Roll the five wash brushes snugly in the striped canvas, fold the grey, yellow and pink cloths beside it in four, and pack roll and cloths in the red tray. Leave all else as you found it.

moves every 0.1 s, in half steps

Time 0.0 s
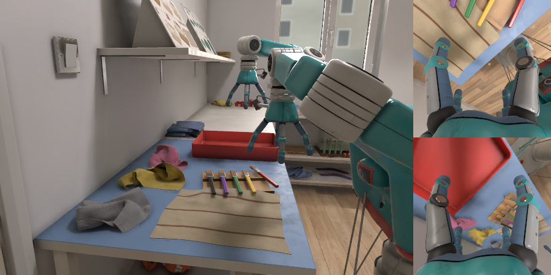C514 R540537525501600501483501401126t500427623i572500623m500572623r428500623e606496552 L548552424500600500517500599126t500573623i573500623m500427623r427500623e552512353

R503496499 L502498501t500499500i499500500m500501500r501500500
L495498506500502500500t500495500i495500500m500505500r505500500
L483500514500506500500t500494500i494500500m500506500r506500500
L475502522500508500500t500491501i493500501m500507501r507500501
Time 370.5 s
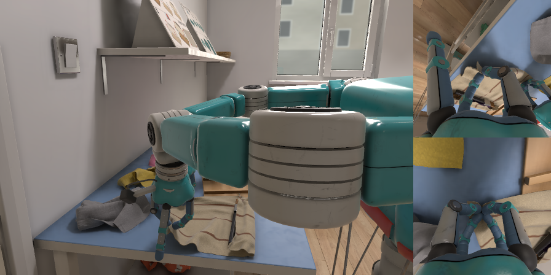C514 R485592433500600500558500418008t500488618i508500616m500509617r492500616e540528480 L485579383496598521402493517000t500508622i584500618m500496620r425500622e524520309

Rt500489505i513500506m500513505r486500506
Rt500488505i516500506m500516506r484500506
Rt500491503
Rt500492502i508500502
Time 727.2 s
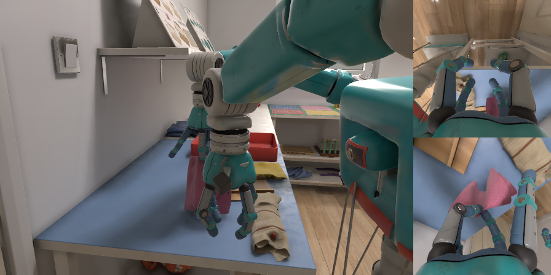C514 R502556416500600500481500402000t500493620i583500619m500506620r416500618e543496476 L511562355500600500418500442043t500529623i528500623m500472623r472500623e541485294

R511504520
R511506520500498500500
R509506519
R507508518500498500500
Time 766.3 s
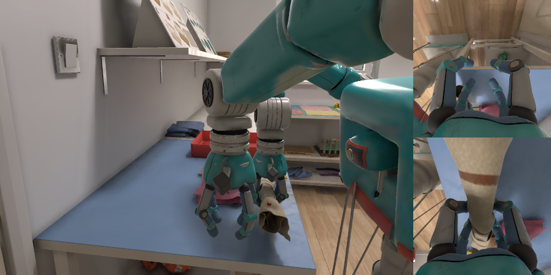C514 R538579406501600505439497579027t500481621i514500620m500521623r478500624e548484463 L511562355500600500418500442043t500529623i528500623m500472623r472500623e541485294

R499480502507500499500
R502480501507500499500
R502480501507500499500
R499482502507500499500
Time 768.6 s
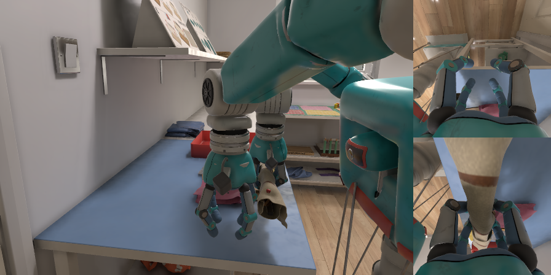C514 R538569408504598521439485578026t500481621i514500620m500520623r479500624e551480458 L511562355500600500418500442043t500529623i528500623m500472623r472500623e541485294

R493470536e510480526
R491464544
R492466542
R491468544
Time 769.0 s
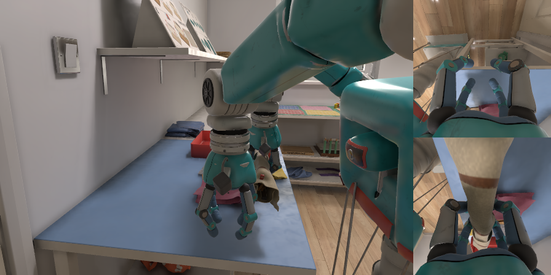C514 R536563416504597522440485578026t500481621i514500620m500520623r479500624e553476466 L511562355500600500418500442043t500529623i528500623m500472623r472500623e541485294

R490470546
R491472549502498501500
R491476549
R493478550502494501500
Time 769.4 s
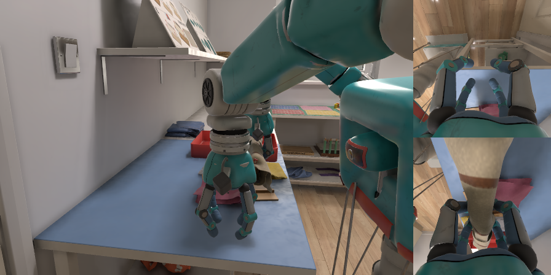C514 R533557426504597523439484578026t500481621i514500620m500520623r479500624e555473475 L511562355500600500418500442043t500529623i528500623m500472623r472500623e541485294

R493482550500492500500
R494484552500488500500
R493486554500486500500e517494545
R493490554500482500500e519494546
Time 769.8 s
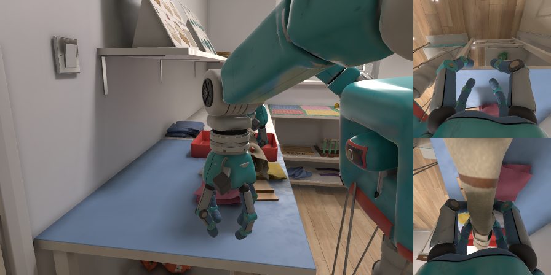C514 R531555437502597523433485572026t500481621i514500620m500520623r479500624e558472486 L511562355500600500418500442043t500529623i528500623m500472623r472500623e541485294

R494490552500480500500
R496492553502478501500
R497494556502476501500
R498496554500474500500
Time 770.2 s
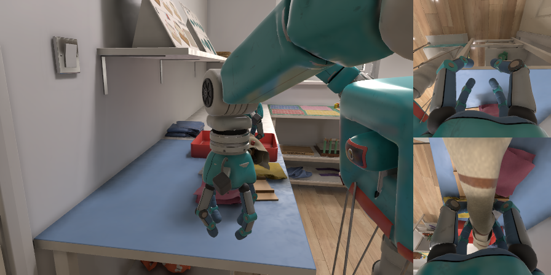C514 R530553449498597523422484560026t500481621i514500620m500520623r479500624e562472496 L511562355500600500418500442043t500529623i528500623m500472623r472500623e541485294

R498496554500474500500
R498498554500472500500
R498498554500470500500
R498498554502468501500e530508546
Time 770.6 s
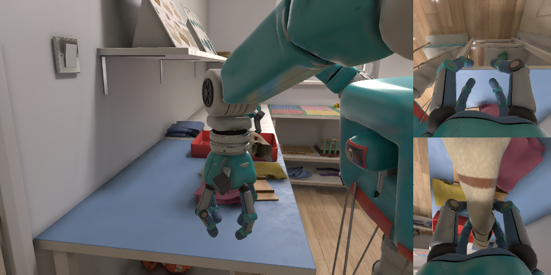C514 R529554461494597522411485543026t500481621i514500620m500520623r479500624e568475507 L511562355500600500418500442043t500529623i528500623m500472623r472500623e541485294

R500498555502468501500e534508546
R501496553500468500500e538510548
R502498555500468500500
R502496555500466500500
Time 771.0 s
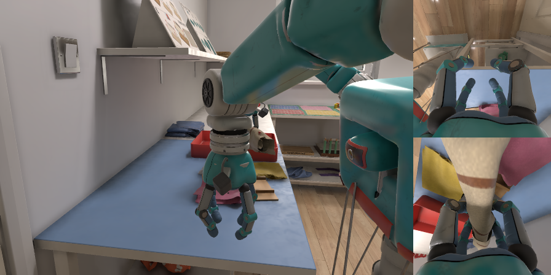C514 R528554472489597520403485520026t500481621i514500620m500520623r479500624e575477517 L511562355500600500418500442043t500529623i528500623m500472623r472500623e541485294

R504496554502466501500
R502496554502468501500
R502498554500468500500
R504498554500468500500
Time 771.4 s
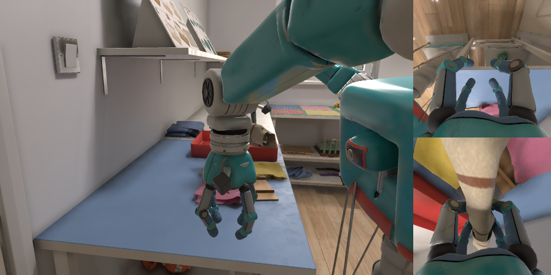C514 R528554484484597516401485496026t500481621i514500620m500520623r479500624e584482527 L511562355500600500418500442043t500529623i528500623m500472623r472500623e541485294

R504496554500468500500
R504494554502470501500
R504494554502470501500e548514526
R504492554500472500500t500506497
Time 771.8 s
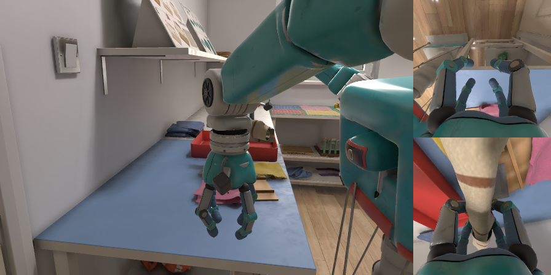C514 R529554496481597512405485474026t500481621i514500620m500520623r479500624e595486534 L511562355500600500418500442043t500529623i528500623m500472623r472500623e541485294

R504492554500474500500
R506494555500476500500
R506492555502476501500
R505490553502478501500
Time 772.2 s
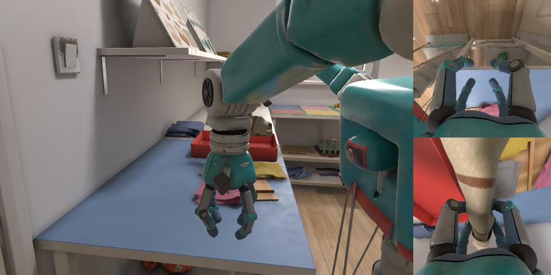C514 R529553508479597508411485457026t500481621i514500620m500520623r479500624e604491538 L511562355500600500418500442043t500529623i528500623m500472623r472500623e541485294

R505490553501482498500
R506492555501486498500
R506492555502488501500
R506492555502490501500
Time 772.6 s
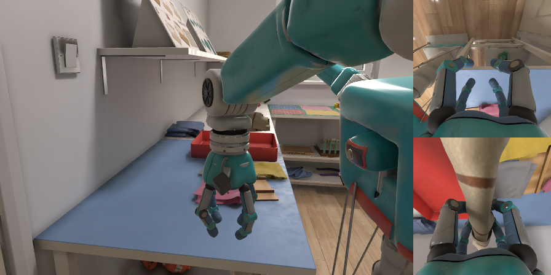C514 R530551519479597506417485446026t500481621i514500620m500520623r479500624e610494541 L511562355500600500418500442043t500529623i528500623m500472623r472500623e541485294

R505494553500492500500
R505500553
R507502553
R508504552
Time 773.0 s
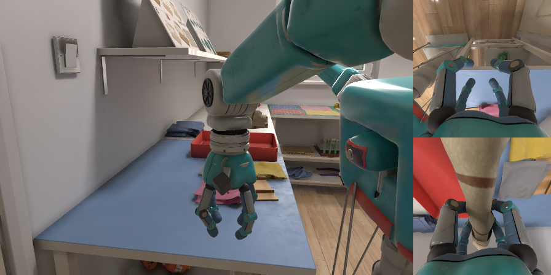C514 R531552531478597505419485444026t500481621i514500620m500520623r479500624e614496542 L511562355500600500418500442043t500529623i528500623m500472623r472500623e541485294

R508508552
R508516552
R509522548
R509526543
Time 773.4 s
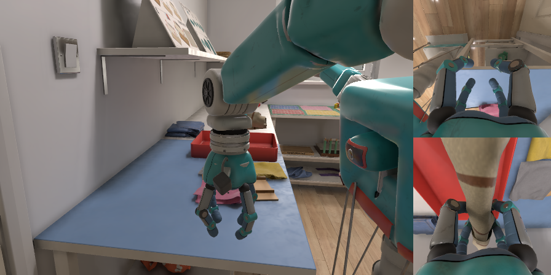C514 R532556542478598505419485444026t500481621i514500620m500520623r479500624e617498542 L511562355500600500418500442043t500529623i528500623m500472623r472500623e541485294

R508528541
R508530541
R510532537
R505518522
